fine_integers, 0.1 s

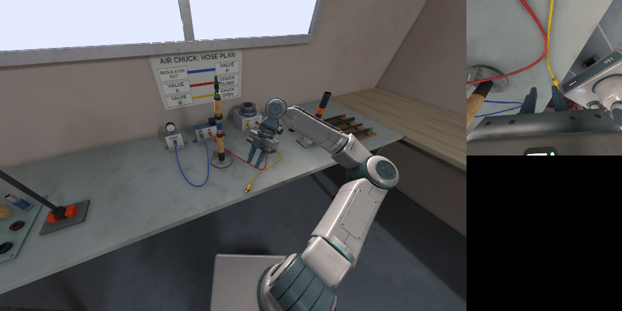R 448 82 88, -30 30 -91, -71 -71 0, 30. Base. Camera 6 152 540, 73 2 -68, 3 -100 0
44827,8246,8794,-26947,11108,5929,2975,0,0,0

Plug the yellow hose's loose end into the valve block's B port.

42643,8243,8031,-28034,8977,6174,2975,-14,0,3
